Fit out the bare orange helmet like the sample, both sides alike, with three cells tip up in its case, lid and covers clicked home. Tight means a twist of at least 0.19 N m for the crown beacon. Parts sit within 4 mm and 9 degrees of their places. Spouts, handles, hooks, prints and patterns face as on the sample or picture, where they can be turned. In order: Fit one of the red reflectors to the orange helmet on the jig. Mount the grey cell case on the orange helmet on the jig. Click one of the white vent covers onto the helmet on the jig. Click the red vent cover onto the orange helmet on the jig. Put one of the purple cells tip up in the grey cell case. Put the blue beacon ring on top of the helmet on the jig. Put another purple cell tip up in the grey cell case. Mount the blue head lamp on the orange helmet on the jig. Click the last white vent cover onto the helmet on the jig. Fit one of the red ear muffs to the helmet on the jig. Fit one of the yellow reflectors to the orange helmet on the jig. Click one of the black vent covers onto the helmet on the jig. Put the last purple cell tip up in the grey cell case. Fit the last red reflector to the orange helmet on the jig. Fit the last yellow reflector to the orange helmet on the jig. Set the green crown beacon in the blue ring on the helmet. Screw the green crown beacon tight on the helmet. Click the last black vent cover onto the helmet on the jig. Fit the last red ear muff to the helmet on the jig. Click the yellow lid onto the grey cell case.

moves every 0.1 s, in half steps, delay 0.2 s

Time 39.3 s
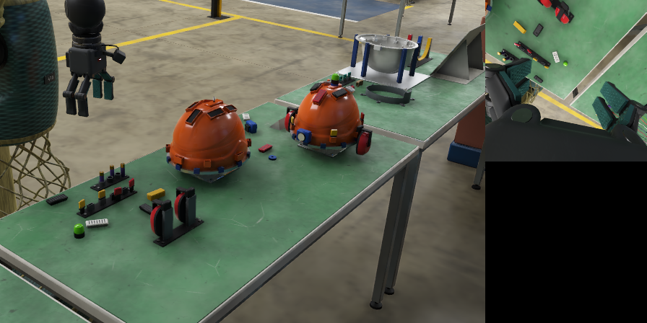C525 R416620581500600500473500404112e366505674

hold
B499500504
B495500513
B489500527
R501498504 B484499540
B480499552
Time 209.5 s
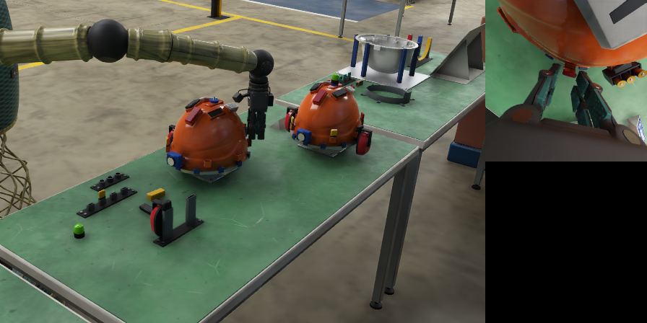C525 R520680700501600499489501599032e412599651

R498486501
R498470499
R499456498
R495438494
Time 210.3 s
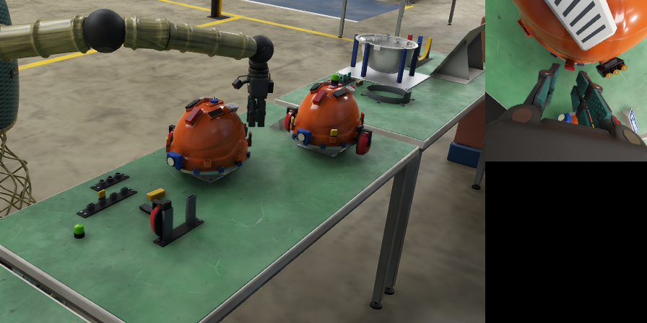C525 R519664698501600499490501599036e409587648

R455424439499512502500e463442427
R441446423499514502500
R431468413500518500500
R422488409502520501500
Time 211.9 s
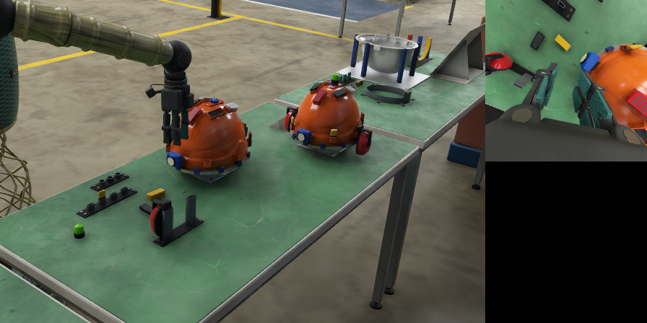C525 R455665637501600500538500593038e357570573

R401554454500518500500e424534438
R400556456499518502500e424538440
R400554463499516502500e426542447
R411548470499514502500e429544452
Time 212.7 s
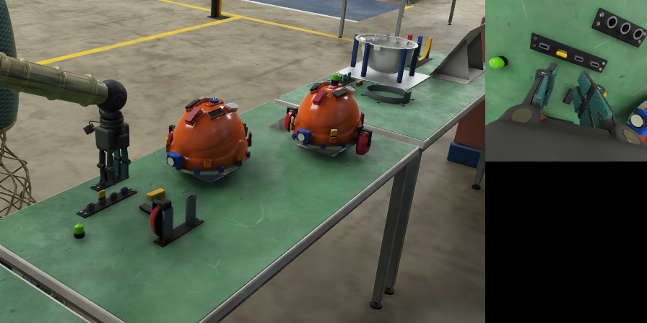C525 R416687620501600500559500581038e327586550

hold
R500498500
hold
R500500500
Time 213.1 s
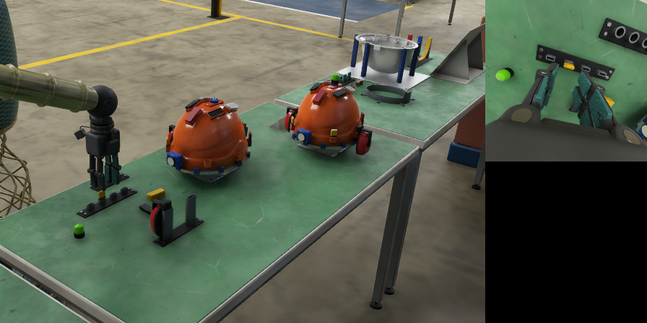C525 R413689619500600499560501580038e325587550

R499506502
R499516502
R499528502
R499534502
R499534502
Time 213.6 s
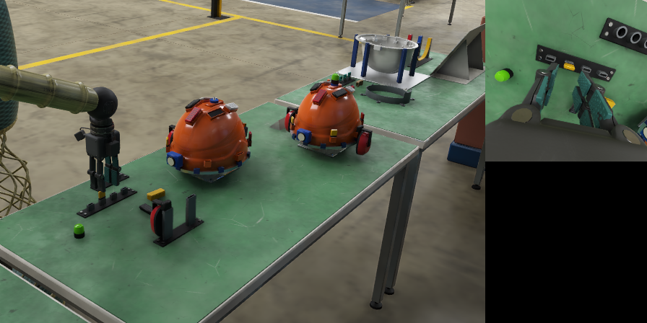C525 R413691619500600499560501580038e327587550

R500528500
R500518500
R499506502
R499502502
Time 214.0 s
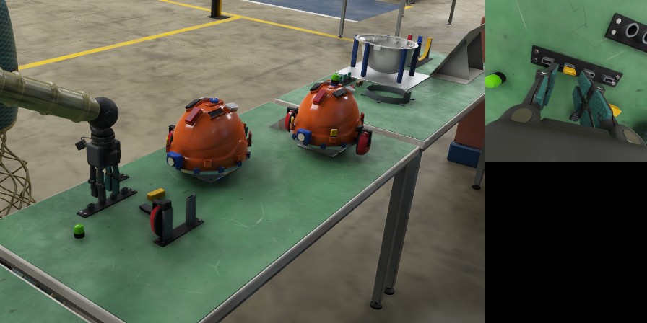C525 R413698619500600499560501580038e329588551

hold
hold
R499498502500500500462
hold
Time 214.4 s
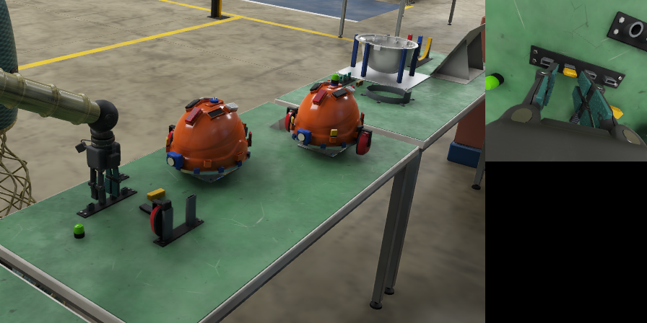C525 R413699619500600499560501580038e330588551

hold
hold
hold
hold
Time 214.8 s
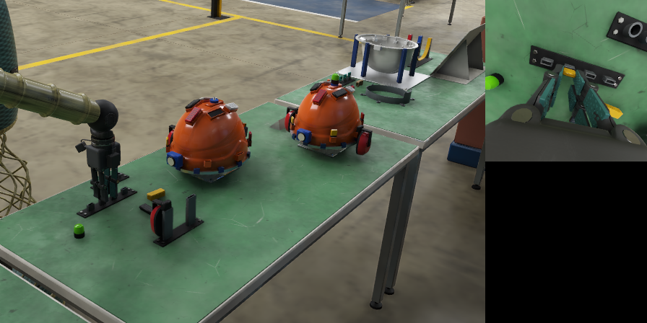C525 R413699619500600499560501580021e330588551

R500494500
R500486500
R499476502e489502495
R501466502
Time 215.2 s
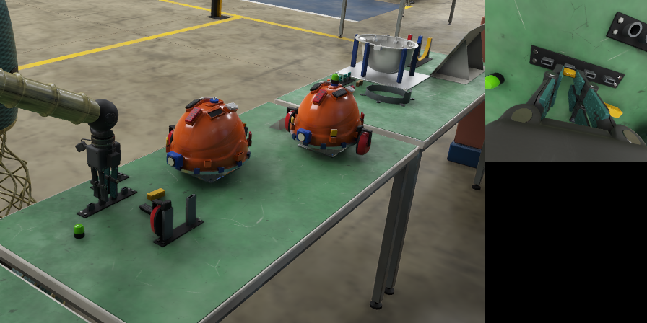C525 R413697619500600499560501580021e329587551

R505458504500502500500
R514454508500506500500
R535452516500512500500
R557454527500516500500
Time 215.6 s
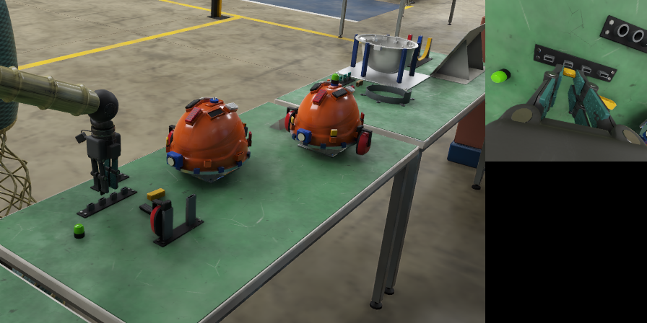C525 R414689619500600499561500579021e327586551

R581458538500524500500e572454546
R599458546500530500500e589456559
R607458548500532500500e593454569
R611458549501532498500e589460572
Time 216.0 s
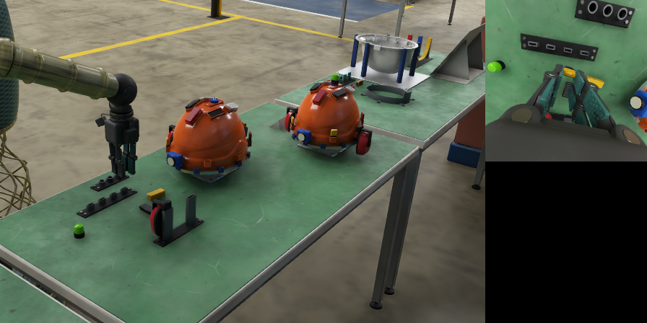C525 R431680627500600499574501567021e342576560

R611458549501534498500e585468573
R611460549501534498500e583476574
R611468549499534498500e581482578
R613476549499534498500e582490582
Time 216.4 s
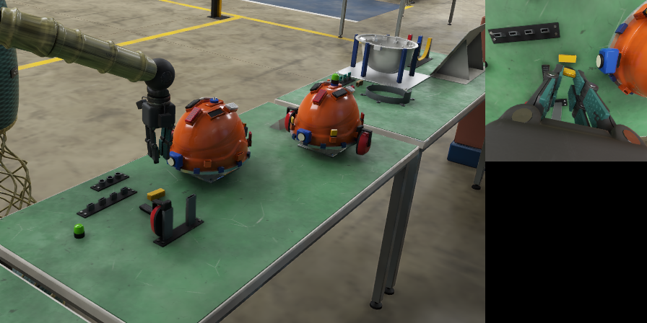C525 R454671637499600500588501547021e361568577

R605490547501530498500e577502579
R596502542501528498500e570510575
R575516530499522498500e556518558
R550524521499516498500
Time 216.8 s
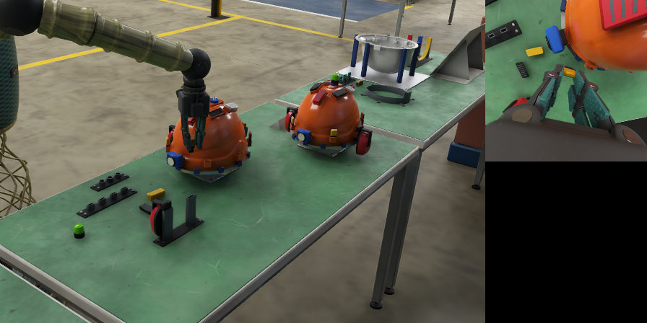C525 R477668648499600500597501526021e378568594

R524522509501508498500
R508514500501504498500
R501508498
hold
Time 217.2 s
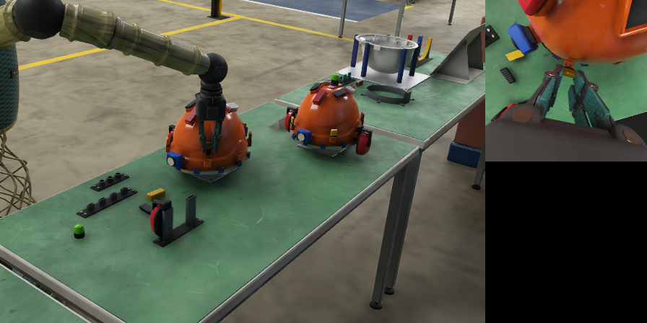C525 R484672651500600500598500518021e384571600

hold
hold
R498506499
R498512499499500502500
R498514499
